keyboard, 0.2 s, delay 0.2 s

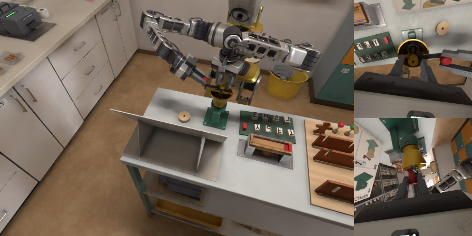R 107 613 702, 81 49 -33, 38 0 92, 23. L 182 609 673, 0 100 0, -79 0 61, 42. Base. Camera 1713, -2 78 63, 100 2 0

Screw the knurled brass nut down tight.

R> x23 L> d29 r3 s12
